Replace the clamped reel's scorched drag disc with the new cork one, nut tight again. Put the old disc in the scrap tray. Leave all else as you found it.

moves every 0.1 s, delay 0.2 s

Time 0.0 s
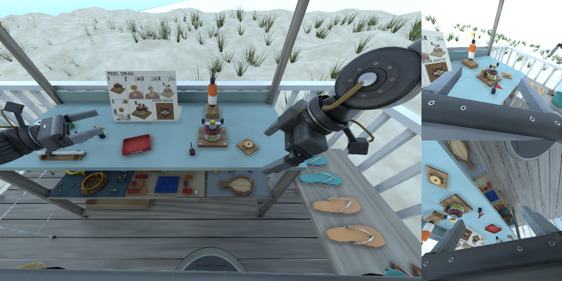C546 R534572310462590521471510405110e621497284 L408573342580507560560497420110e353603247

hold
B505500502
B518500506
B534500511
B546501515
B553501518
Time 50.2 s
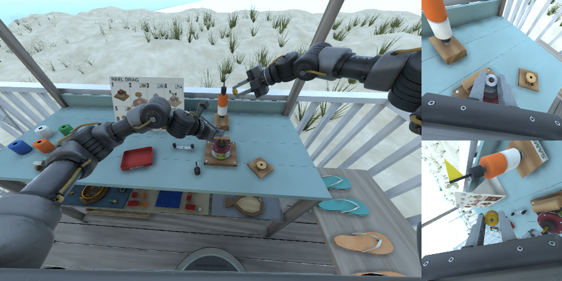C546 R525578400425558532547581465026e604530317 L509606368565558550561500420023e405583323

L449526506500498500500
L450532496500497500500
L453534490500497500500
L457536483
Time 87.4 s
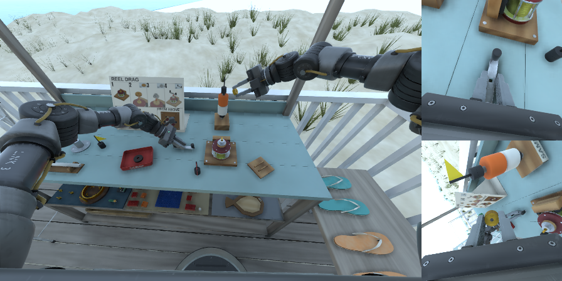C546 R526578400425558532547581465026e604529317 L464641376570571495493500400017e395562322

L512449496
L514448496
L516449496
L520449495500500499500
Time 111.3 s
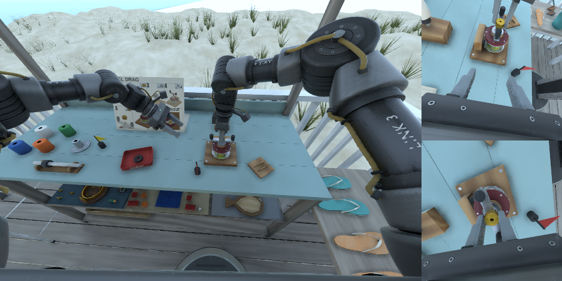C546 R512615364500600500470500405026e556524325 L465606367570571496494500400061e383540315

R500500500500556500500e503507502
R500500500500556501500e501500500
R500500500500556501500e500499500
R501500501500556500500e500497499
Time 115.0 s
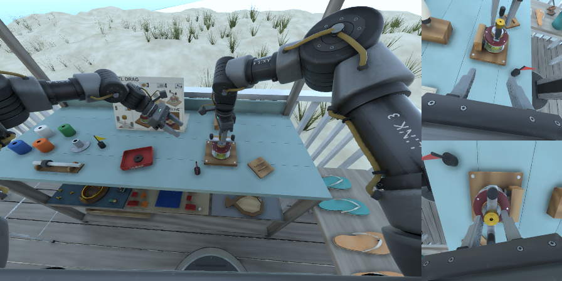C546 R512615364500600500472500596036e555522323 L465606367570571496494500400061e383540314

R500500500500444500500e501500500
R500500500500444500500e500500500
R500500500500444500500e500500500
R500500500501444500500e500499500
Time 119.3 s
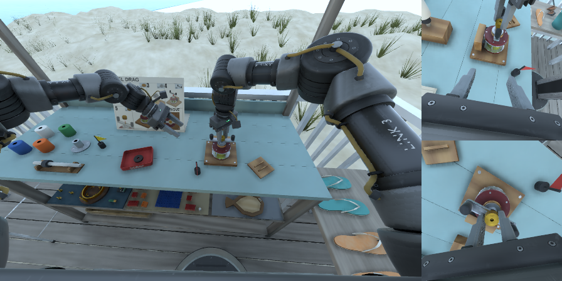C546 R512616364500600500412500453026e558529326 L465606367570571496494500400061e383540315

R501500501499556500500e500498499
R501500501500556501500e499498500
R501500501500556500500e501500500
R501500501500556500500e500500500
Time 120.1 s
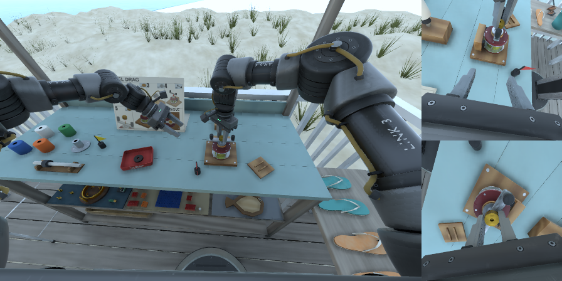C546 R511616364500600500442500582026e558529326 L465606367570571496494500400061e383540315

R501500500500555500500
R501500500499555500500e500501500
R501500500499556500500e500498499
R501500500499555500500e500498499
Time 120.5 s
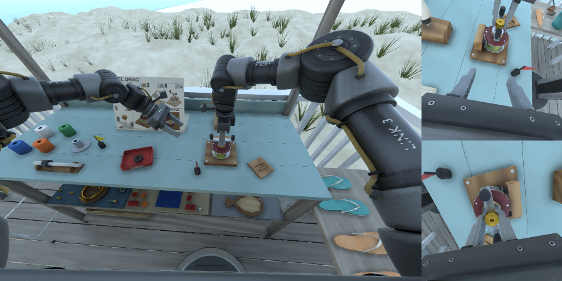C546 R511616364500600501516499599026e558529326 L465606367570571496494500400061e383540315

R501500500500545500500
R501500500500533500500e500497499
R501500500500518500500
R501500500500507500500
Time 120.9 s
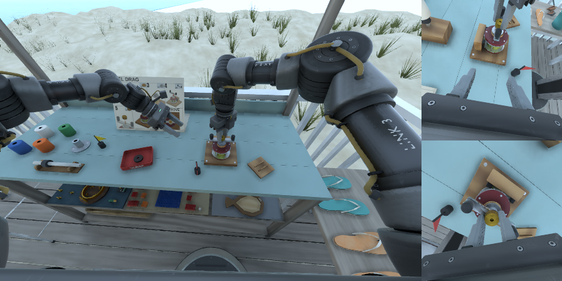C546 R511616364500600501581500559026e558529326 L465606367570571496494500400061e383540315

hold
hold
R501500499500500500510
hold
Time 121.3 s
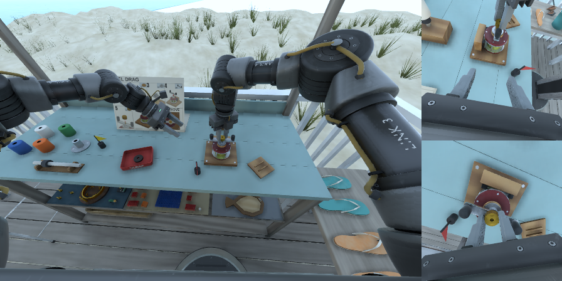C546 R511616364500600501587500550026e558528326 L465606367570571496494500400061e383540315

hold
hold
R500500500500488500500
R500500500500468500500
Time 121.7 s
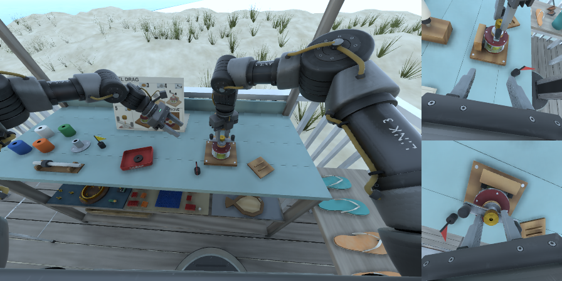C546 R512616364500600501587500550036e558528326 L465606367570571496494500400061e383540315

R500499500500451500500e495488496
R499499500500445500500
R500500500500444500500
R500500500500444500500e493486494
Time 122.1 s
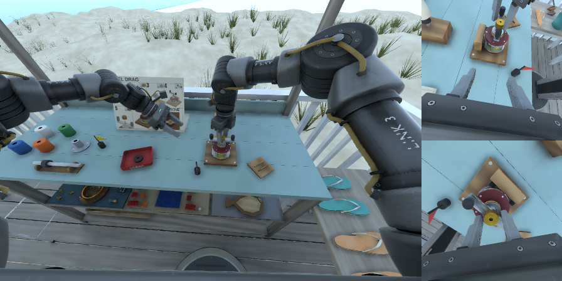C546 R512616364500600500555500584036e557526325 L465606367570571496494500400061e383540315

R500500500501444500500
R500499500501445500500e496491496
R500500499500444500500e500500500
R500500500500445500500e501502501
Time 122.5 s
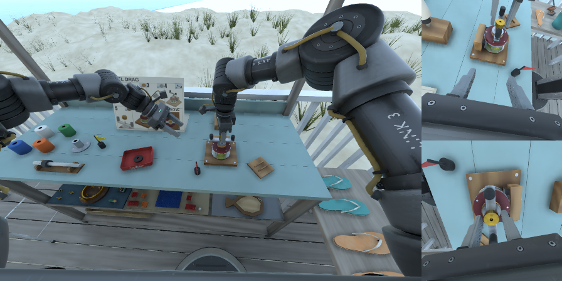C546 R512616364500600500471499596036e554520323 L465606367570571496494500400061e383540315

R500500500500444500500e500500500
R501500501501444500500e500499500
R500500500501445500500e500500500
R500500500500444500500e500500500
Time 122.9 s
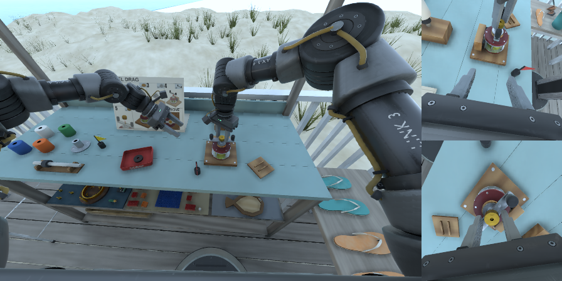C546 R512616364500600500413500549036e554520323 L465606367570571496494500400061e383540315

R500500500500445500500e500500500
R500500500500444500500e500500500
R500500499500444500500e501500500
R500499500500444500500e501501500
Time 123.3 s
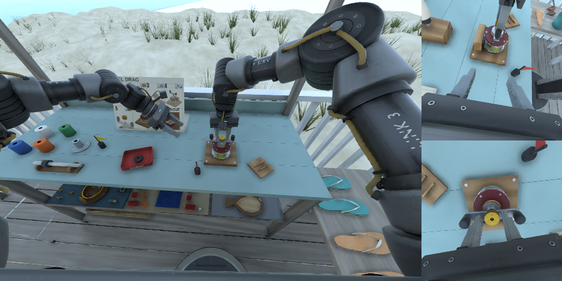C546 R512616364500600500401500484036e554520323 L465606367570571496494500400061e383540315

R500500500501444500500
R500500500501444500500e500499499
R500500500500444500500e501501500
R500500500500444500500e501502501
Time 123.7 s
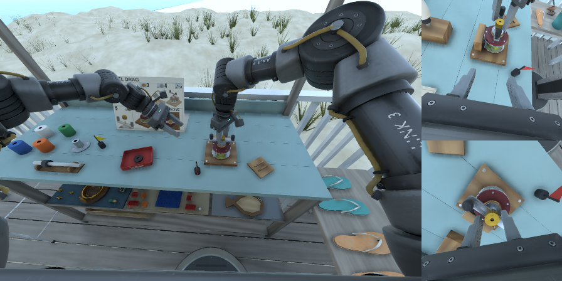C546 R512616364500600500441500419036e554520323 L465606367570571496494500400061e383540315

R500500500500445500500e500499500
R500500500500444500500e500499500
R500500500500444500500e500500500
R500500500500444500500e499499499
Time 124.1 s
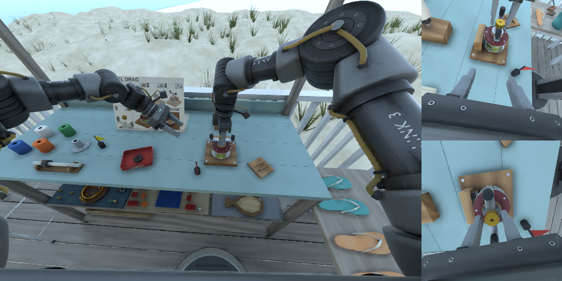C546 R512616364500600500523500403036e554520323 L465606367570571496494500400061e383540315

R500500500501450500500
R500500500500460500500
R500500499500474500500
R500499500500488500500
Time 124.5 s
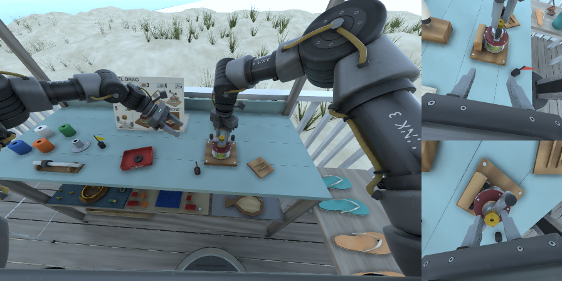C546 R512616364500600500580500440036e553518322 L465606367570571496494500400061e383540315

hold
hold
R500500500500501500478
hold
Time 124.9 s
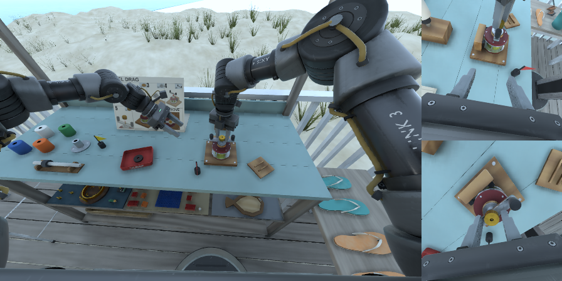C546 R512615364500600500586500449036e552518322 L465606367570571496494500400061e383540315

hold
hold
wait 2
R500500499500523500500
R500500500500545500500
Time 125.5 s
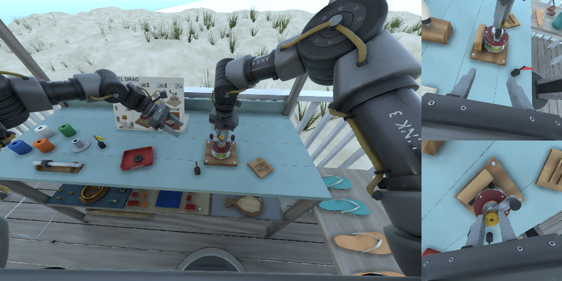C546 R511615364500600500586500448026e552518322 L465606367570571496494500400061e383540315

R500500500500558500500
R500500500500559500500
R500500500500560501500
R500500500500559501500
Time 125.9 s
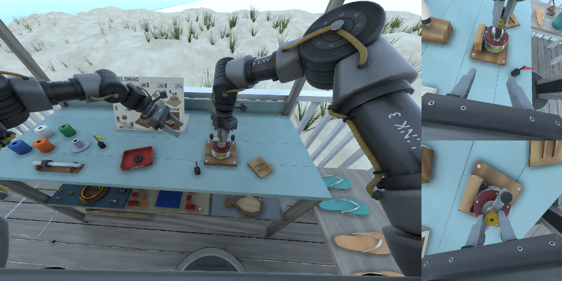C546 R512615364500600500551500414026e554521323 L465606367570571496494500400061e383540315

R500500500500560501500
R500500500499559500500
R500500500499560501500e503508503
R500500500500560501500
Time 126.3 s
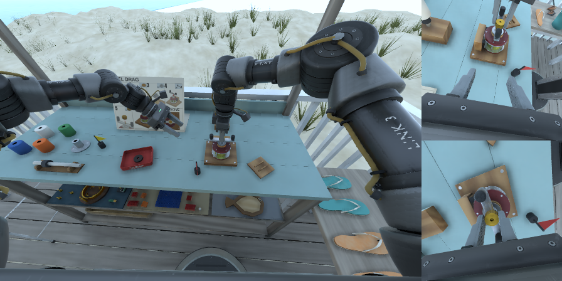C546 R512615364500600501472501404026e557526325 L465606367570571496494500400061e383540315

R500500501500560500500e501501500
R500500501499560500500e499499499
R500500501500559500500e500498499
R501500501500559500500e501499500
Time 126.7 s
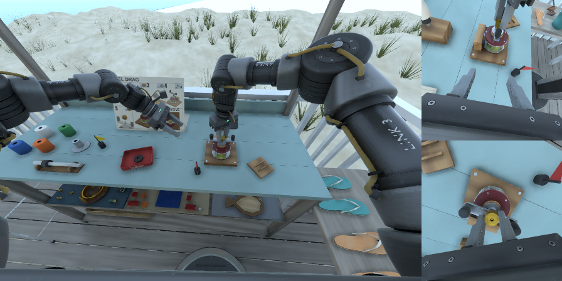C546 R511616364500600500406500466026e558529326 L465606367570571496494500400061e383540315

R501500501500559500500e501500500
R501500501500559500500e501500500
R501500501500560500500e500500500
R501500501500557500500e500500500
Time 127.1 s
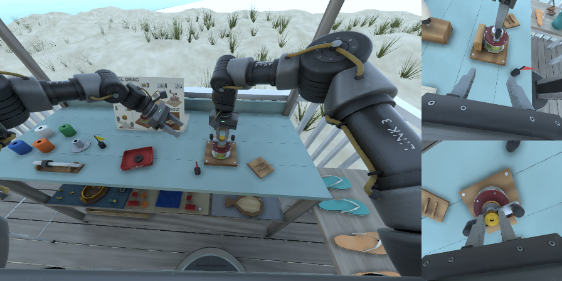C546 R511616364500600500406500535026e558529326 L465606367570571496494500400061e383540315

R501500501500548500500e500498499
R501500500500537500500
R501500500500529500500e500500500
R501500500500526500500
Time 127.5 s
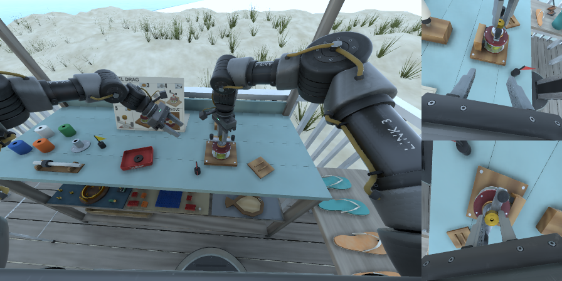C546 R511616364499600500458499591026e558529326 L465606367570571496494500400061e383540315

R501500500500525500500e499499500
R501500500500525500500e499498500
R501500500499526500500
R501500500499526500500e500498499
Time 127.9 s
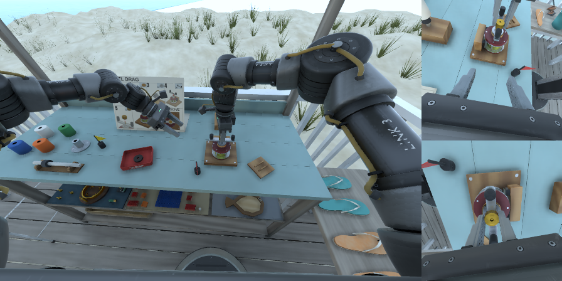C546 R511616364500600501499499600026e558529326 L465606367570571496494500400061e383540315

R501500500499525500500
R501500500500524500500e501498499
R501500500500519500500
R501500500500513500500
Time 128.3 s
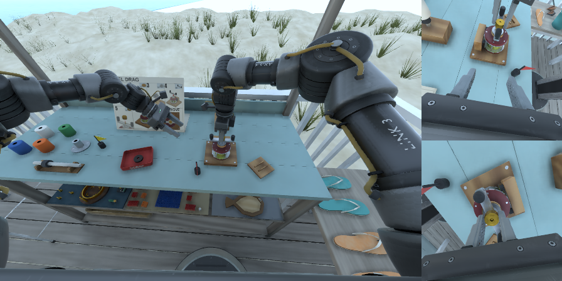C546 R511616364500600500533500594026e558529326 L465606367570571496494500400061e383540315

R500500500500494500500
hold
hold
hold
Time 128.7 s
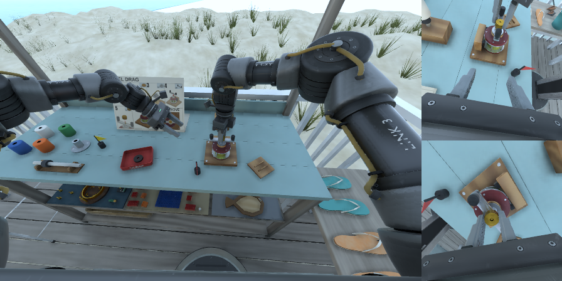C546 R511616364499600500539500592027e558529326 L465606367570571496494500400061e383540315

hold
R500500500500499500518
hold
hold
hold
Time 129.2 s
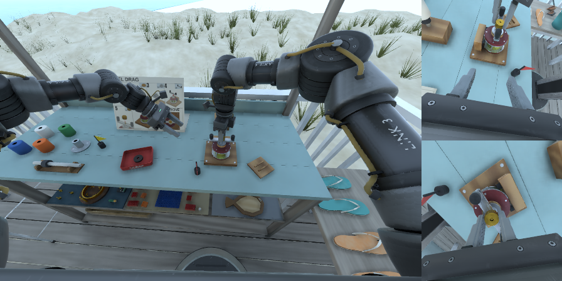C546 R511616364499600500538500593037e558529326 L465606367570571496494500400061e383540315

R500494500
R501483500
R504472500503500502500e510479494
R510468501507500504500e528475492
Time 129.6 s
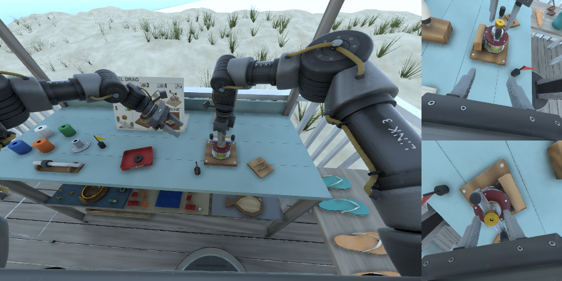C546 R511615364499600500537500593044e558528326 L465606367570571496494500400061e383540315

R519469501511500507504e547477491
R528473502514500509500
R532479503516500510504
R533485503517500511500
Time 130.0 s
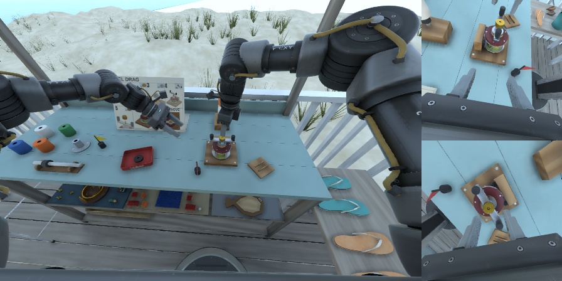C546 R515604364495599509537494593047e568520323 L465606367570571496494500400061e383540315

R532491502516500511500
R532494501516500510500
R534497501517500510504
R535500501517500511500e559521474
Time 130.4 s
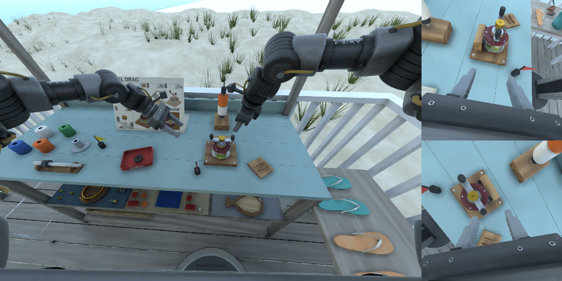C546 R529597366479592534540477589051e601520316 L465606367570571496494500400061e383540315

R535503502516500511503
R534506502516500511500
R531509501516500510500
R528512501516500509500
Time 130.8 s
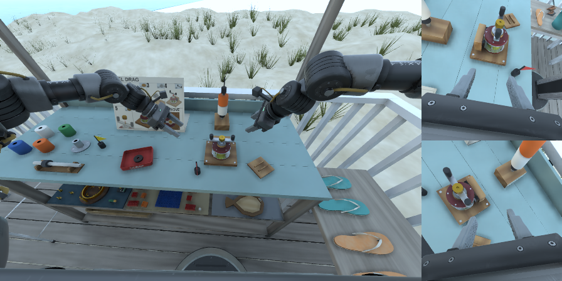C546 R543597366466578553544463582058e624530305 L465606367570571496494500400061e383540315

R523512501513500508500
R518511501510500506500
R511507500506500504503
R504503500503500502500
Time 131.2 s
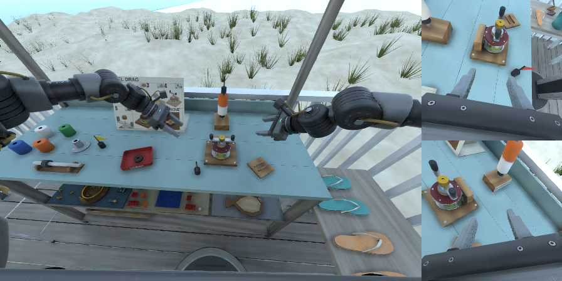C546 R553601367459563566549454574058e637543295 L465606367570571496494500400061e383540315

hold
hold
R500500500
hold
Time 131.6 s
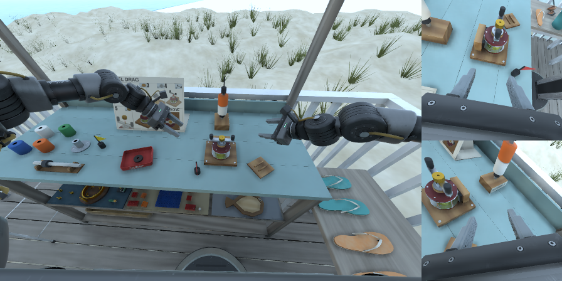C546 R556602367457557569551452571061e641548291 L465606367570571496494500400061e383540315

hold
hold
hold
hold
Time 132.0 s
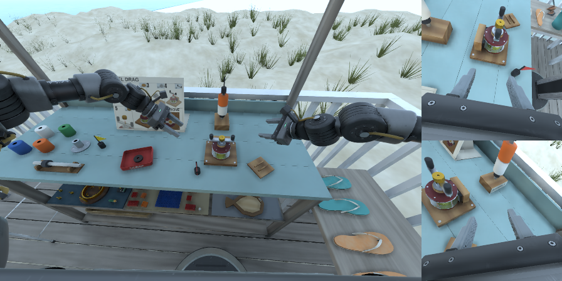C546 R556602367457557569551452571061e641548291 L465606367570571496494500400061e383540315

hold
hold
hold
hold
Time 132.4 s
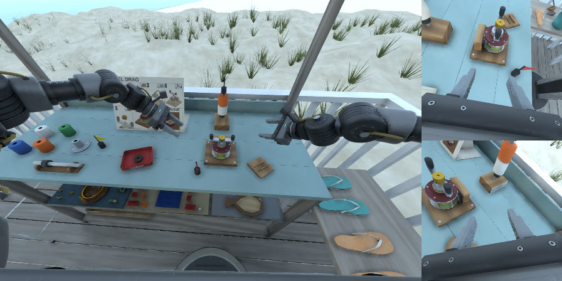C546 R556602367457557569551452571061e641548291 L465606367570571496494500400061e383540315

hold
hold
hold
hold
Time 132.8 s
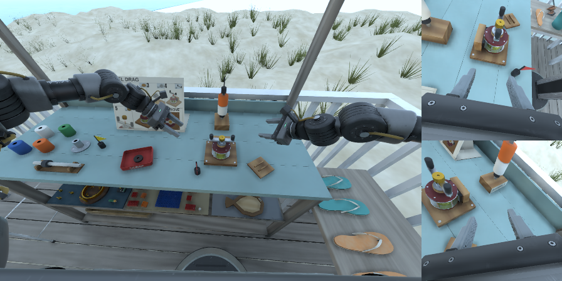C546 R556602367457557569551452571061e641548291 L465606367570571496494500400061e383540315

done
